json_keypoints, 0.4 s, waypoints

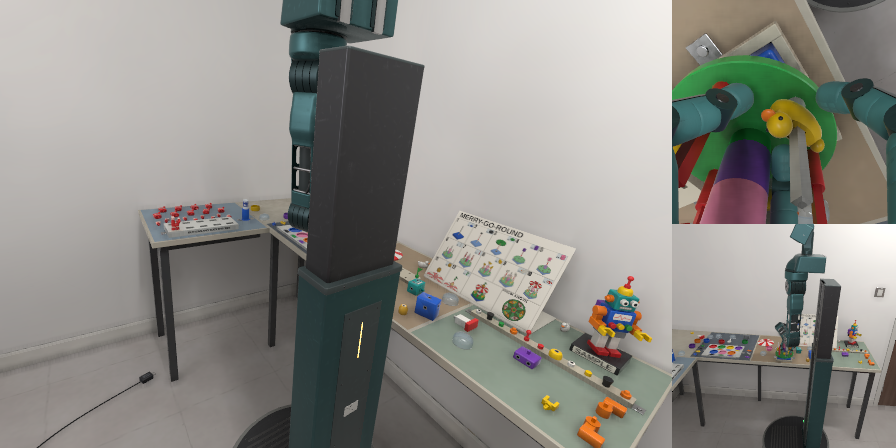R 100 -287 875, 0 -1 -100, 90 44 0, 48, tips 0 -31 152, 28 16 153, -28 16 152. Base. Camera -635 488 1391, 73 -60 -32, -61 -79 9
{"arm": {"points": [100.0, -285.0, 994.7, 70.1, -301.5, 874.9, 130.8, -271.9, 874.7], "thumb": [0.0, -31.3, 152.3], "index": [28.2, 16.3, 152.8], "middle": [-28.0, 16.2, 152.0]}, "base": [0.0, 0.0, 0.000]}

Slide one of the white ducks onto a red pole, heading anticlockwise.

{"arm": {"points": [106.6, -278.5, 1072.6, 77.2, -295.7, 952.6, 137.2, -263.2, 952.6], "thumb": [0.0, -31.5, 152.4], "index": [28.1, 15.9, 152.9], "middle": [-28.1, 16.4, 151.9]}, "base": [0.1, 0.0, 0.000]}
